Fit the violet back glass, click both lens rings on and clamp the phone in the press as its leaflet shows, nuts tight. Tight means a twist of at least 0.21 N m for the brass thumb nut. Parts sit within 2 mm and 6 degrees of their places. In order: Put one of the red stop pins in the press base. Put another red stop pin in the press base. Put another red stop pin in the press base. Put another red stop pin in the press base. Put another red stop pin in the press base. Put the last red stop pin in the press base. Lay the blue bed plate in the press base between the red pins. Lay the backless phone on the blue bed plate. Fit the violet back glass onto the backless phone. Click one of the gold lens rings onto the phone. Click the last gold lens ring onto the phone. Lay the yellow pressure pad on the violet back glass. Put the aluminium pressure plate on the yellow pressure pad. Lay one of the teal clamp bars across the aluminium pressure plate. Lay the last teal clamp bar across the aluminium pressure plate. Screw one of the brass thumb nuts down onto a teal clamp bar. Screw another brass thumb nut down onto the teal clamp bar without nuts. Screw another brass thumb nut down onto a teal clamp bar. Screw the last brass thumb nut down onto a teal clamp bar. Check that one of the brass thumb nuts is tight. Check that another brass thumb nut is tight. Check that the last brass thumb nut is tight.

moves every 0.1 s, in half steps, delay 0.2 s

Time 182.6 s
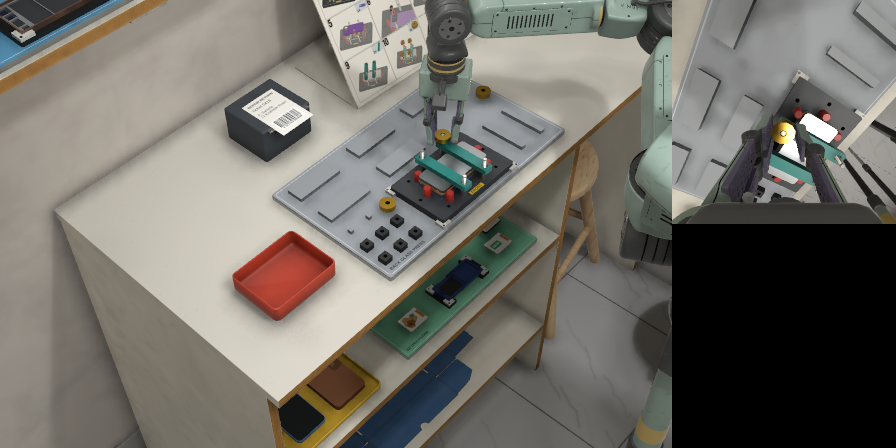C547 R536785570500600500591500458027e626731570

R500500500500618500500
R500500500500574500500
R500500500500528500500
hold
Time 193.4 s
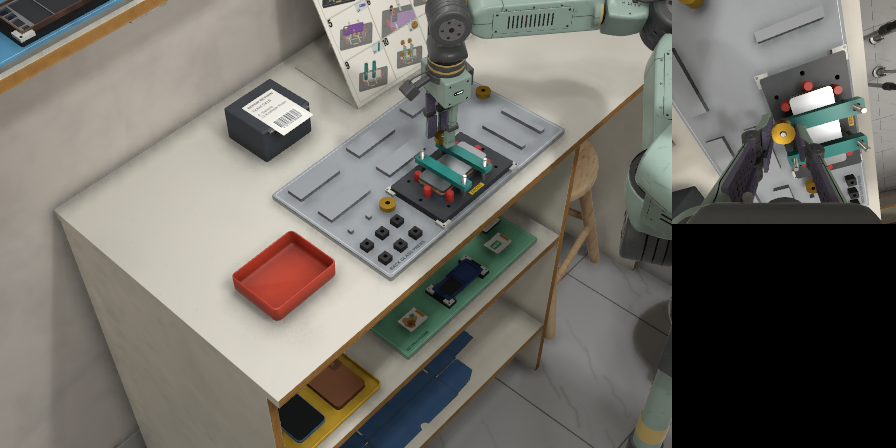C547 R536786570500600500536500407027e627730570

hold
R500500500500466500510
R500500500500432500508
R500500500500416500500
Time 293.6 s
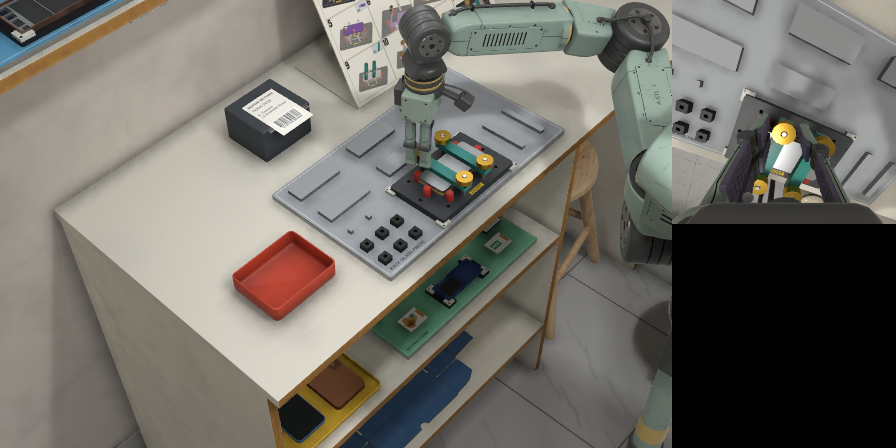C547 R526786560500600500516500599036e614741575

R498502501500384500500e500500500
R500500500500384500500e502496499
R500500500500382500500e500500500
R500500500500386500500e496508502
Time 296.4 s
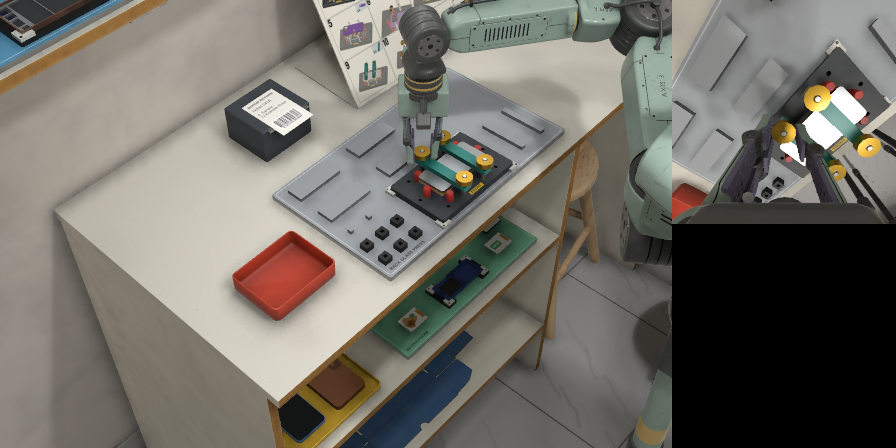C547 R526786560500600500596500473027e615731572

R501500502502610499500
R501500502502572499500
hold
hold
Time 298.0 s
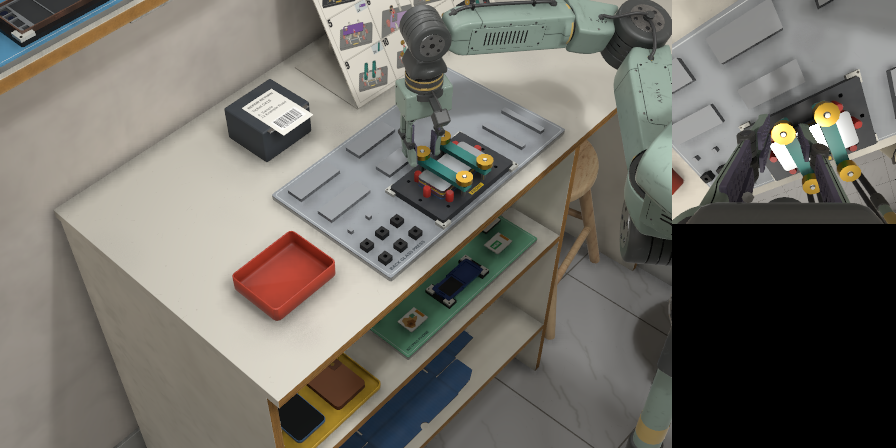C547 R526786560500600500586500552035e614741575

R500500500500388500500e498504501
R498500501500386500500e499492498
R499498498500394500500
R499500498500432500500e495510502
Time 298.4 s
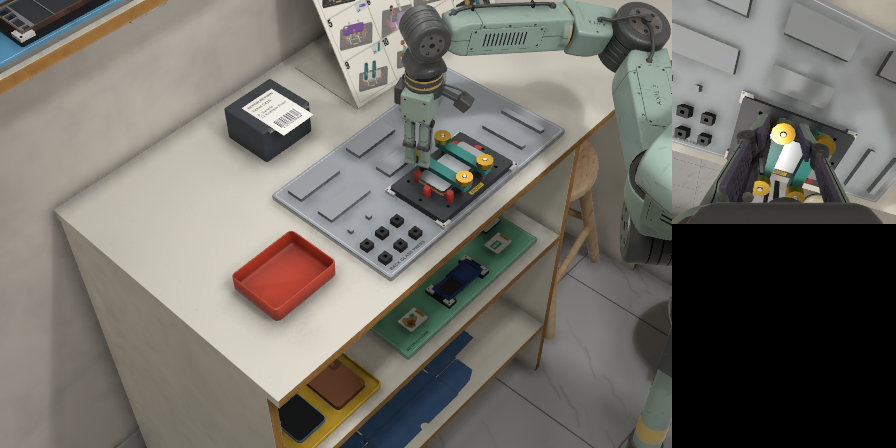C547 R526786560500600500520500598035e614741575

hold
hold
R500500500500500500500
hold
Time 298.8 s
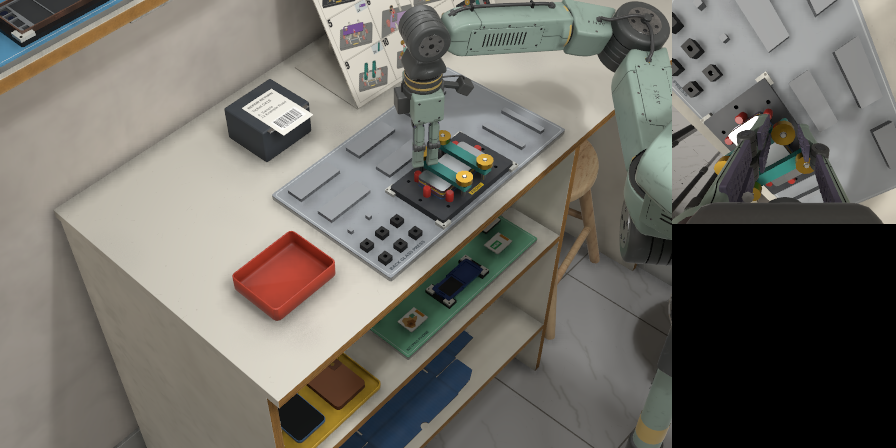C547 R526786560500600500479500598035e614743575

R500500500
R500500500500504500475
R500500500500518500500
R500500500500532500500
R500500500500542500500
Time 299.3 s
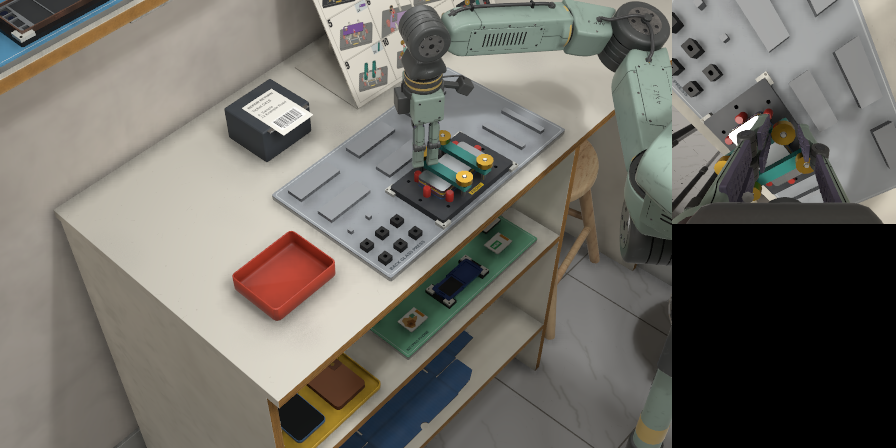C547 R526786560500600500482500598034e614743575

R500500500500542500500e503486497
R500500500500544500500
R500500500500544500500
R500498500500544500500
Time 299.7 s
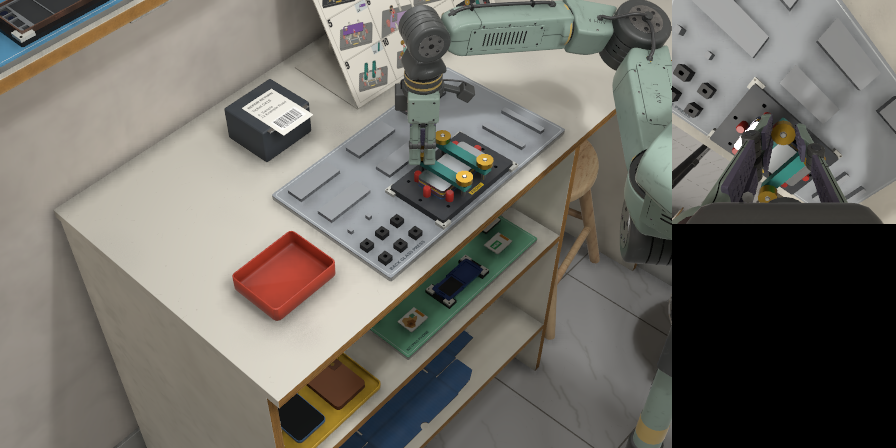C547 R526786560500600500510500599028e614740575

R500498500500542500500e502482495
R500498500500542500500
R500498500500544500500
R500498500500544500500
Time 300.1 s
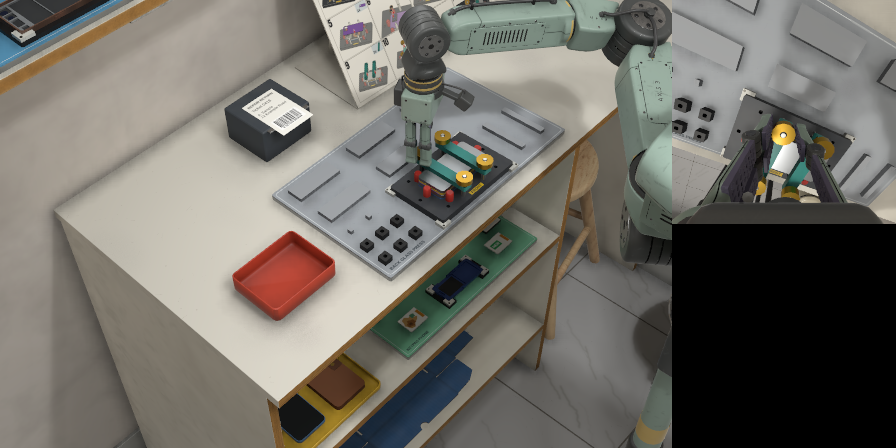C547 R526786560500600500540500592027e615737574

R500498500500544500500e502482495
R500498500500542500500
R500498500500542500500
R500498500500542500500
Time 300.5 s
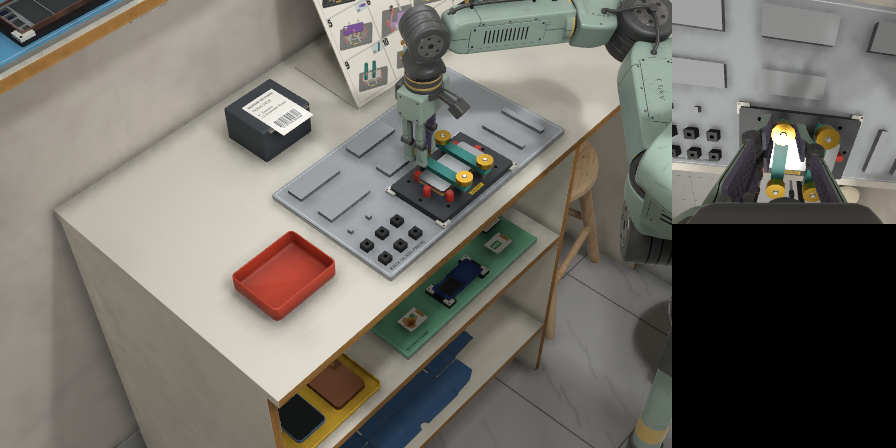C547 R526786560500600500567500574027e615735573

R500498500500544500500e501482493
R500498500500544500500
R500498500500542500500
R500498500500542500500
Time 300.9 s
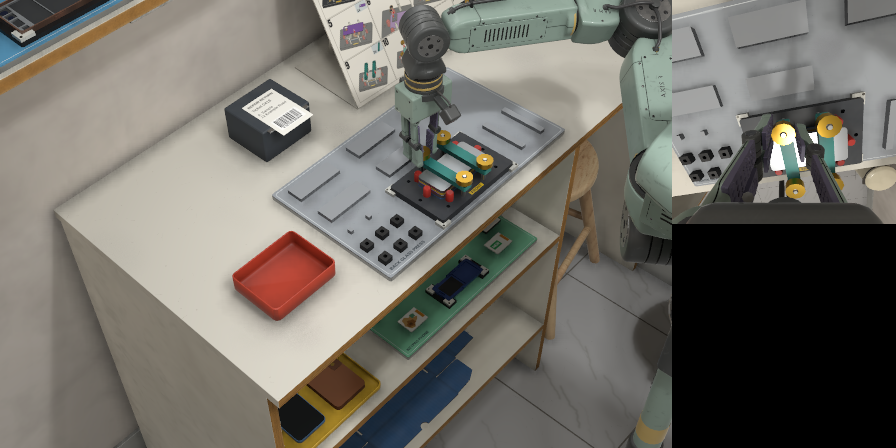C547 R526786560500600500586500551027e616732572

R500498500500544500500e495512504
R500498500500544500500
R500498500500542500500
R500498500502542499500
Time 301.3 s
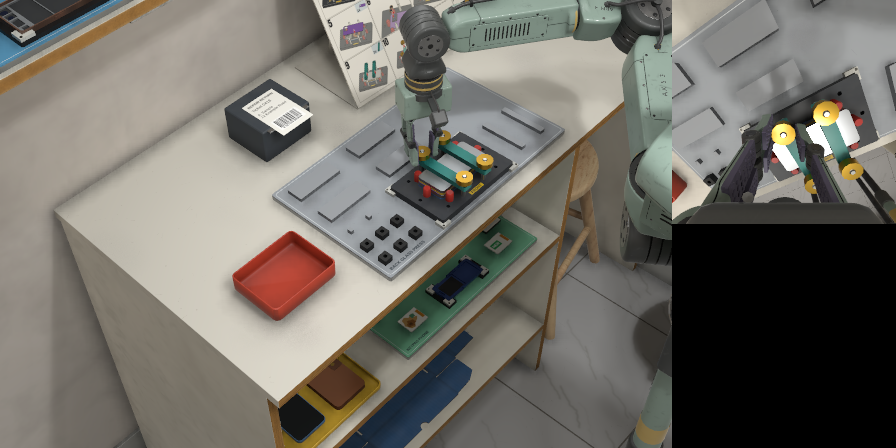C547 R526786560500600500597500525027e616732572

R500498500502542499500
R498498501500542500500e499496498
R498498501500544500500e496514506
R498498501500544500500
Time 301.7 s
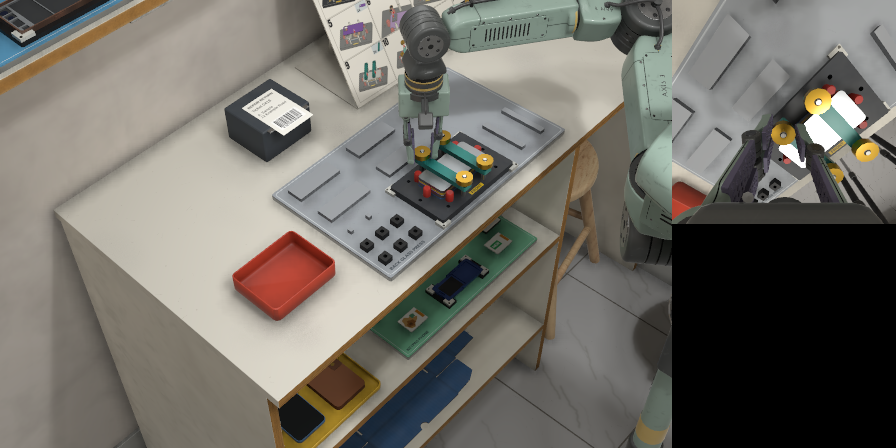C547 R526786560500600500600500491027e616731571

R498498501500542500500
R498498501500542500500
R498498501500544500500
R498498501500544500500
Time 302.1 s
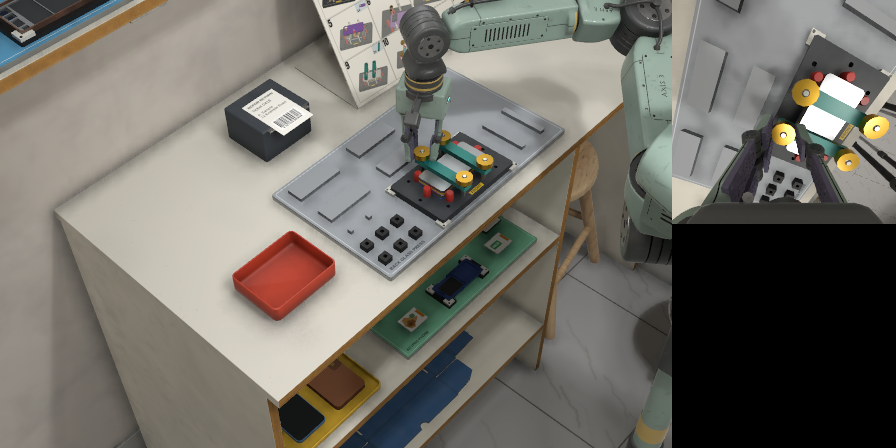C547 R526786560500600500594500465027e616732572

R498498501500540500500
R498498501500526500500
hold
hold
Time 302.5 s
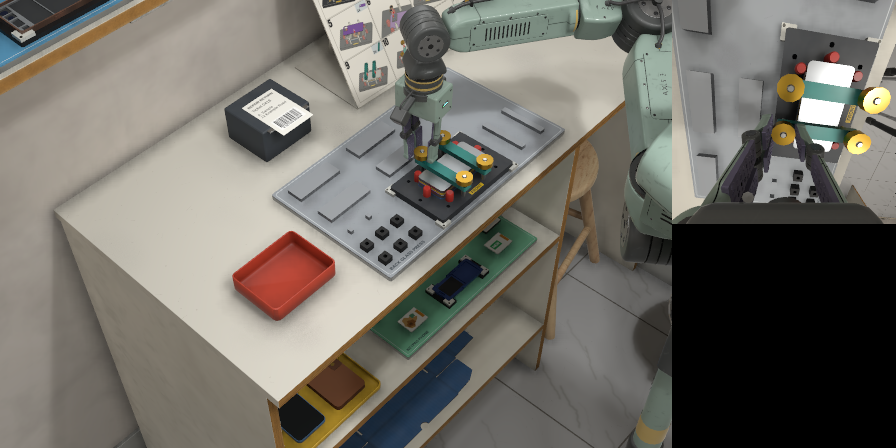C547 R526786560500600500577500436027e616729571

R498498501502512499500e497508503
R498498501502526499500e496516506
R498498501500532500500
R498498501500532500500
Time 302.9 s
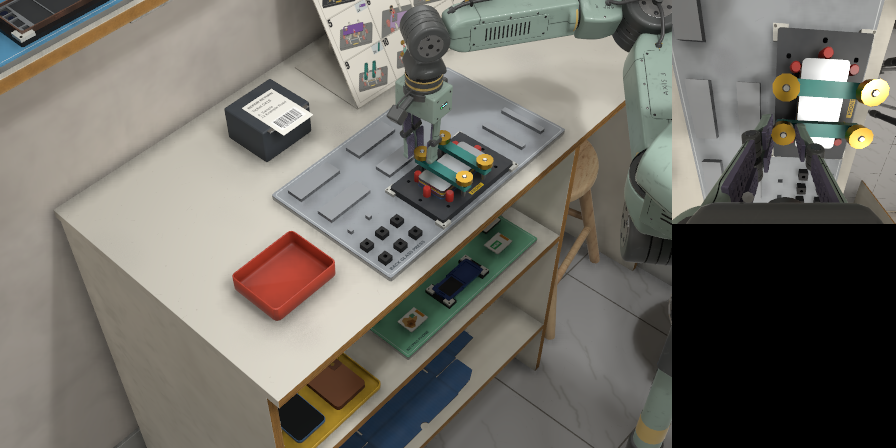C547 R526786560500600500572500430027e616731572

R498498501500532500500
R498498501500530500500
R498498501501520502500
hold
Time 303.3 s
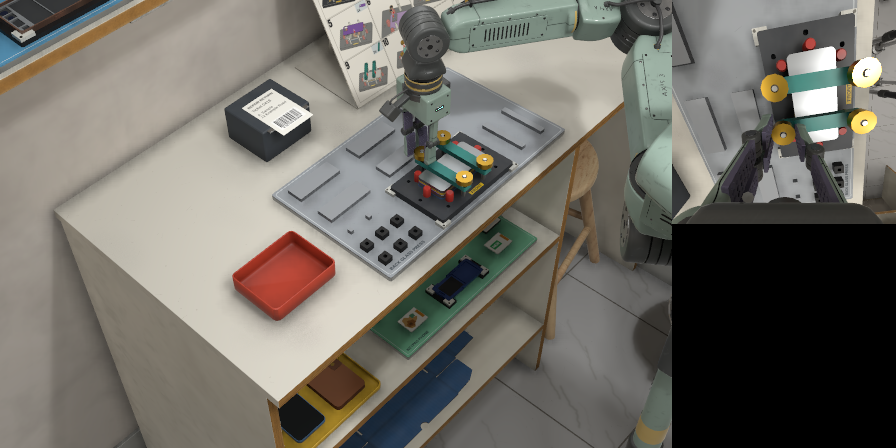C547 R526786560501600500554500416027e616730571

R498498501500502500500
hold
hold
R498500501500462500510
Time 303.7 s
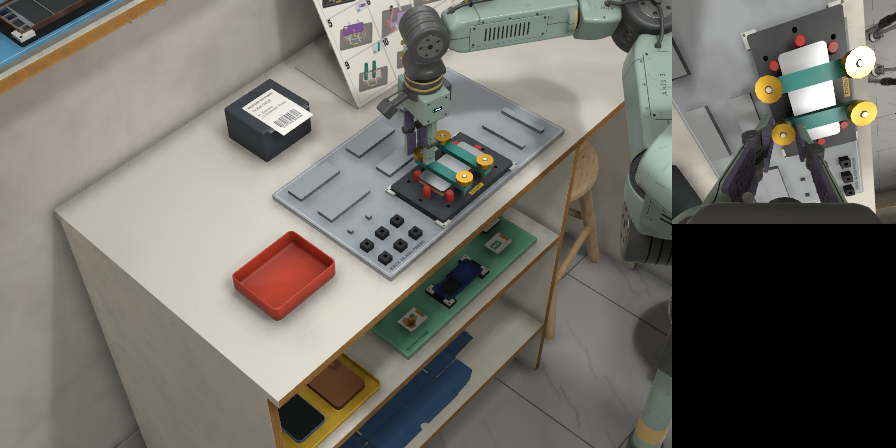C547 R526786560501600500549500413027e616730571

R498502501500422500508
R500502500500404500500e497534512
R500500500500402500500
R500498500500400500500e495528509
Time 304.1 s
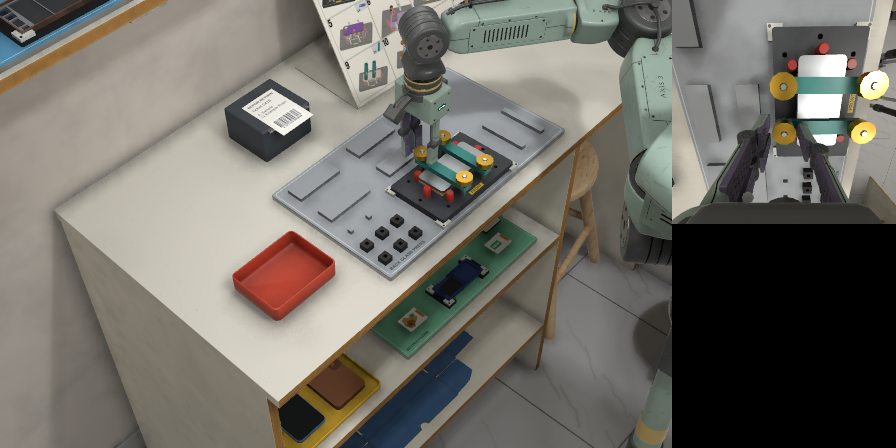C547 R526787560500600500581500442035e615735573

R500500500500404500500
R500500500499402498500
R500498500499410498500e492522506
R501500502500444500500
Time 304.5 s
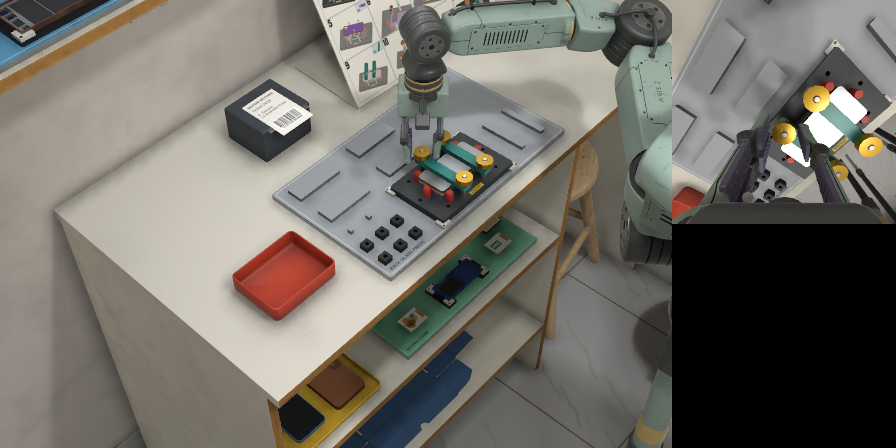C547 R526786560500600500599500510035e614741575

R500500500500476500500
R500500500500496500500
hold
R500500500500504500475
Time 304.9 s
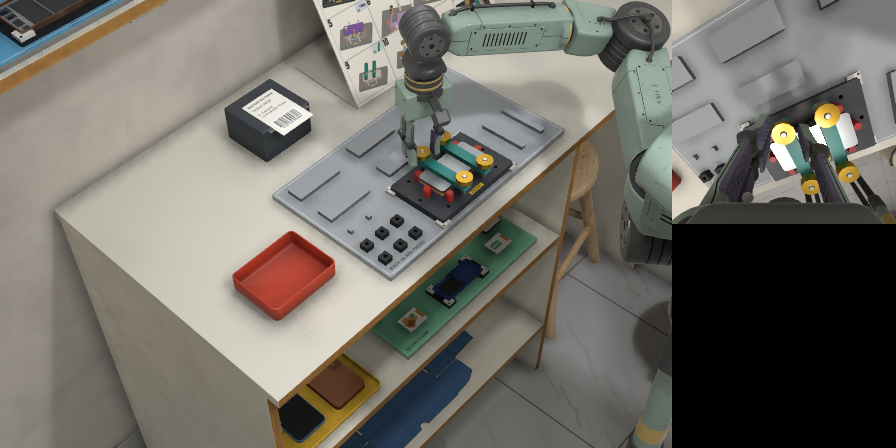C547 R526786560500600500594500535035e613743575

R500500500500514500500
R500500500500524500500
R500500500500530500500
R499500503500532500500
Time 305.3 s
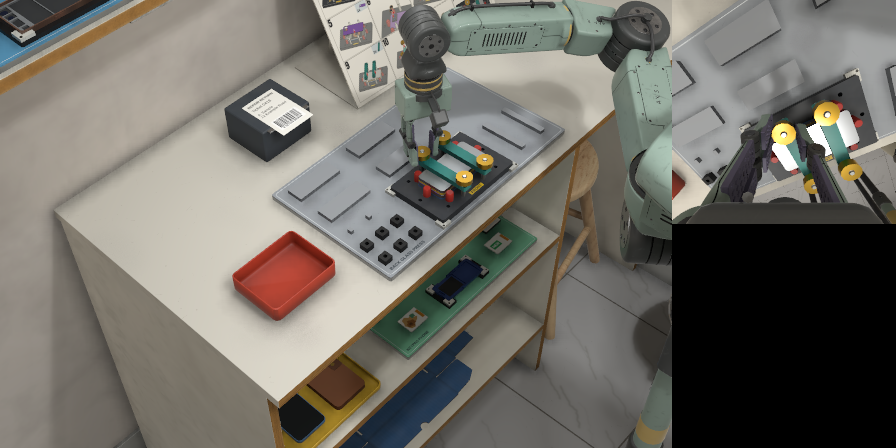C547 R526786560500600500596500527029e614742575

R499500503500534500500
R500500504501532502500e505486496
R500500504503522501500
hold
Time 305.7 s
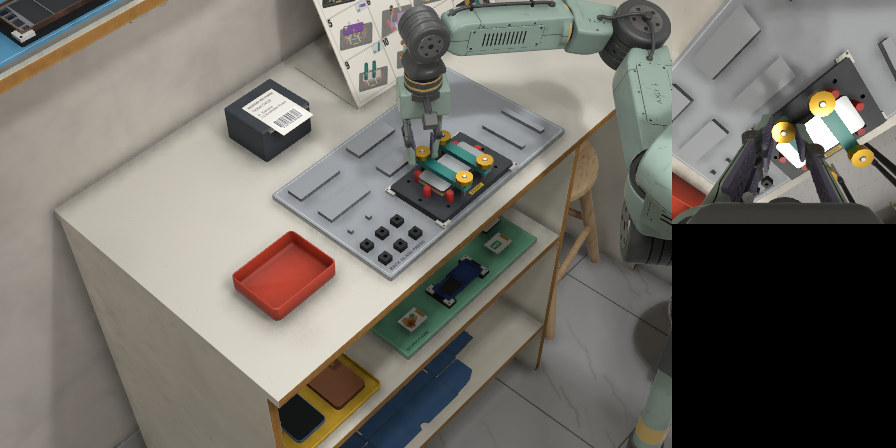C547 R526786560500600499600500505027e614741575

hold
R500500500500500500500
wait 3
R501500502500500500510
R501500502500500500509
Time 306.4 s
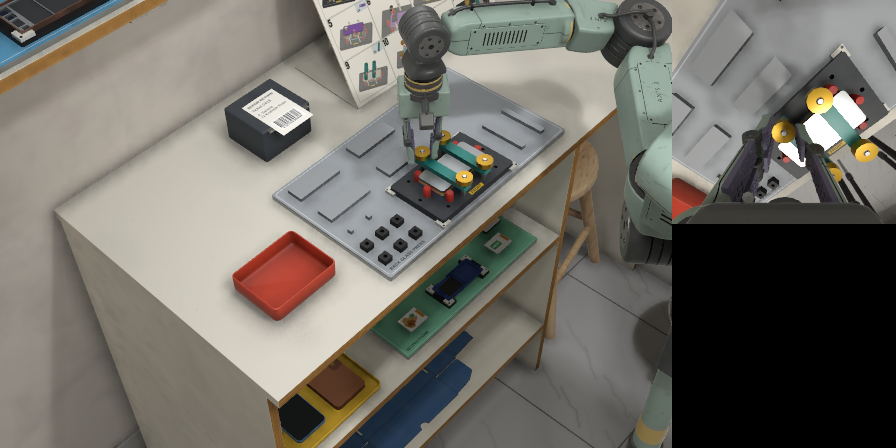C547 R526786560500600500600500502027e614740575

hold
hold
hold
R499496498
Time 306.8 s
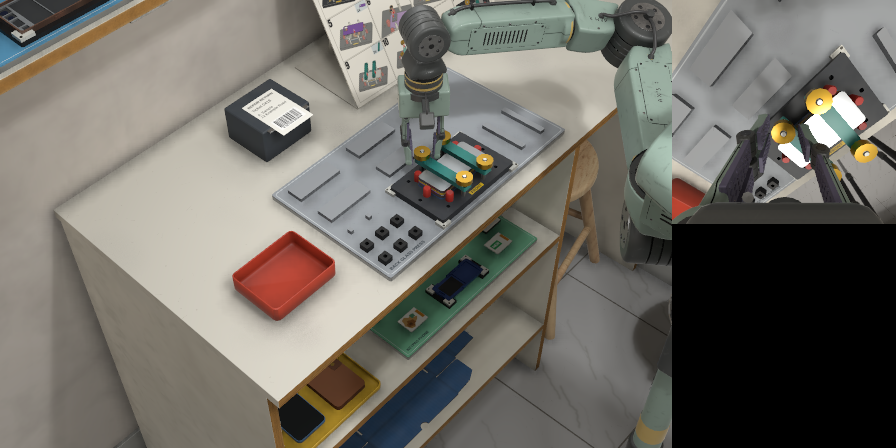C547 R526786560500600500600500502036e614740575

R497492499
R498484501
R502478499500498500503
R514478496500474500500
R530484493500442500500e524506500
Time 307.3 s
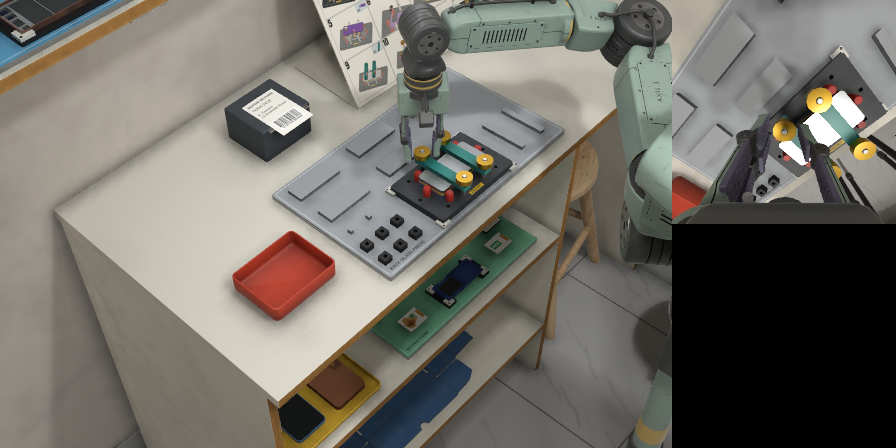C547 R526784560500600500600500502036e614739574

R540492491500422500500e539490494
R543496489500416500500e543494494
R543498489500416500500e542494492
R543500489499414498500e545498493
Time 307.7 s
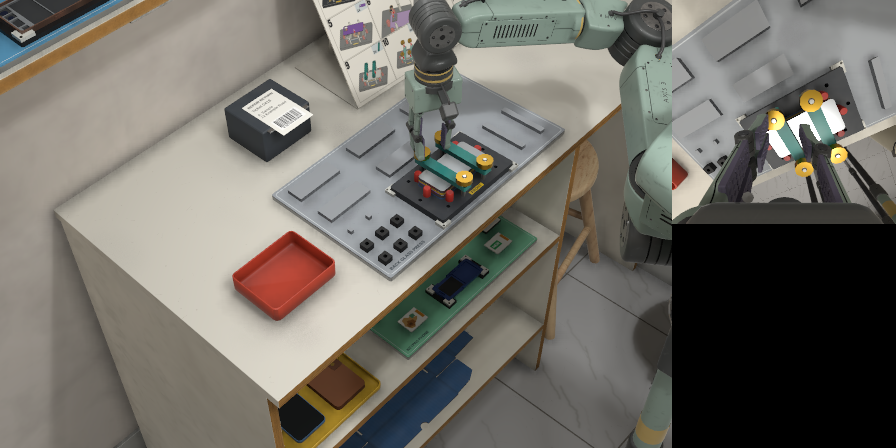C547 R532781558500600500590500543039e621738573

R544500491499416498500e541502493
R543500489499416498500e543496489
R545502489500414500500e542504490
R543500489500416500500e543498488
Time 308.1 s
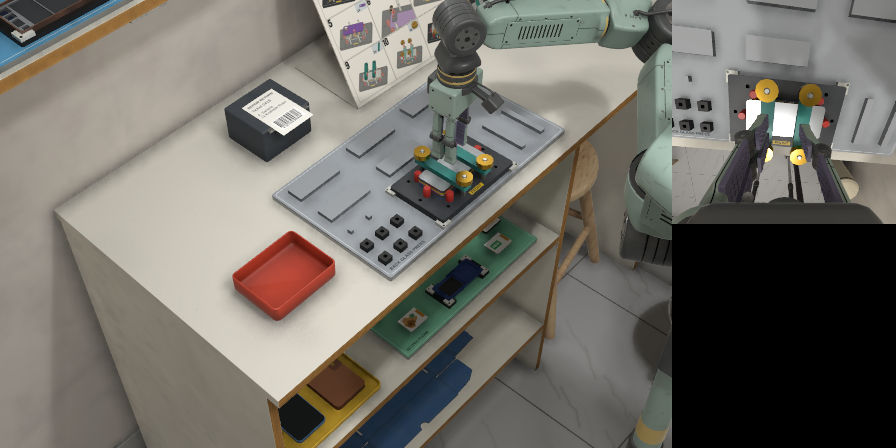C547 R540781556500600500556500583039e627738572

R542504490499418498500e542506490
R540510491499422498500e541494484
R525518493499446498500e532494488
R510522498e513496494
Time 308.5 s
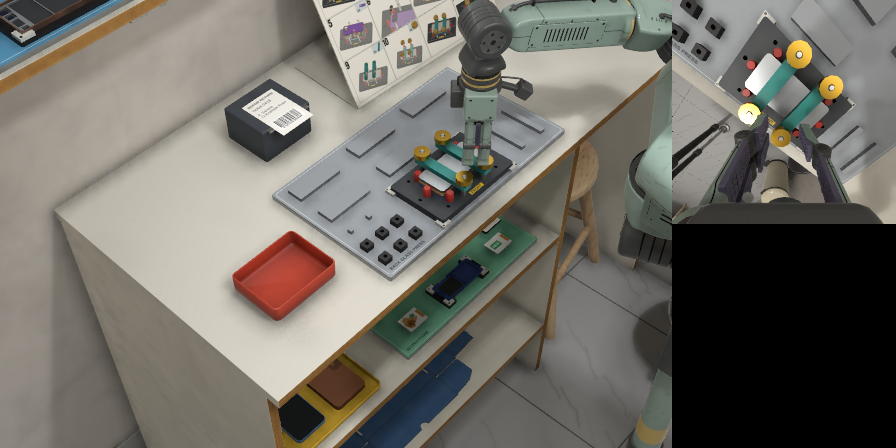C547 R551782554500600500490500600039e639738569

R502520499500496500500
R500514500
R500506500
hold
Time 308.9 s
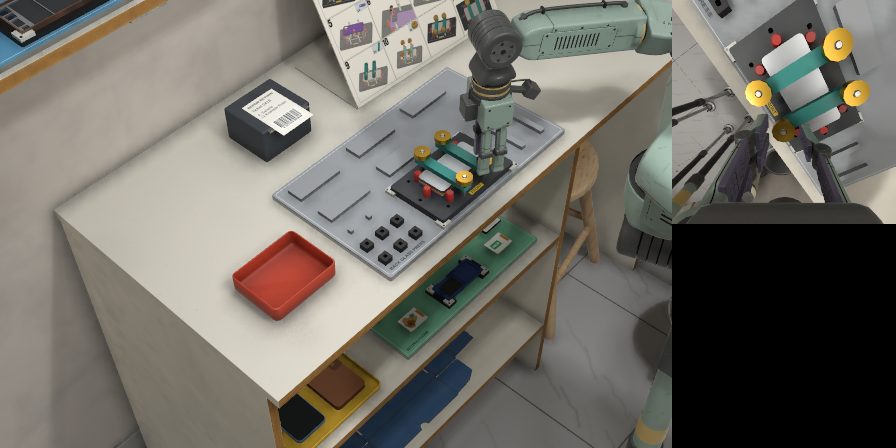C547 R553785553500600500474500596039e641738569

hold
hold
hold
R500500500500516500471
R498500501500534500500
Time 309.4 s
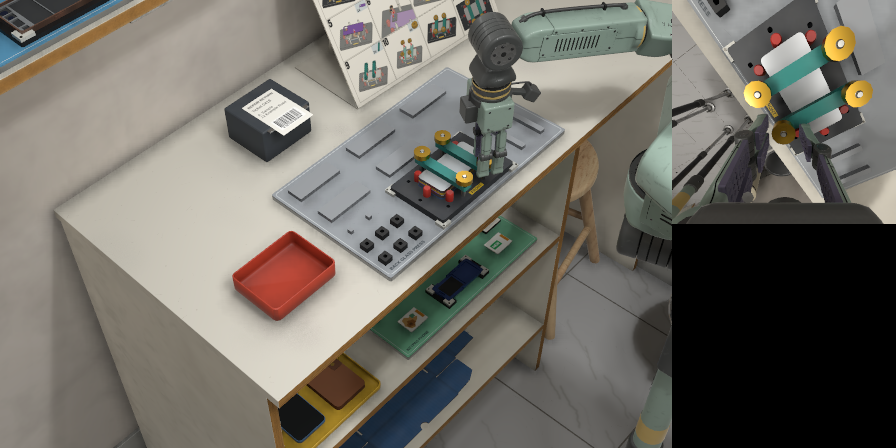C547 R553786553500600500474500597039e641739569

R499500503500542500500
R500500500500542500500e505478491
R501500502500542500500
R498500501500544500500
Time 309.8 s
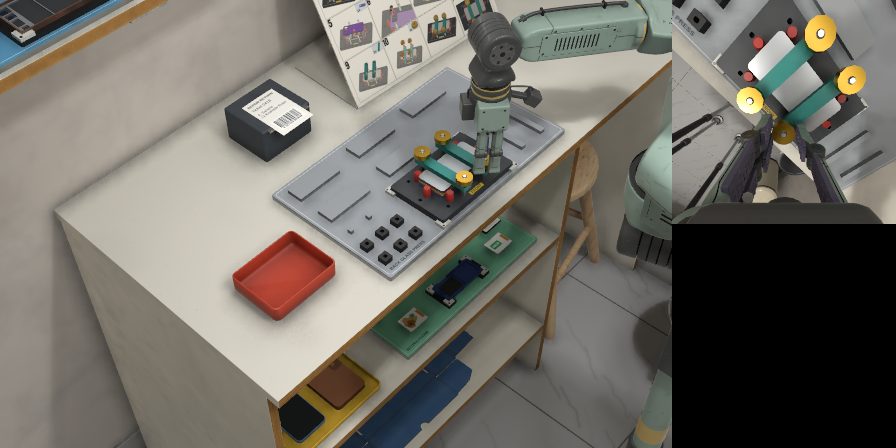C547 R553786553500600500500500600028e642736567

R498500501500542500500e507478490
R498500501501542502500
R498500501501542502500
R496500502501542502500e499496498
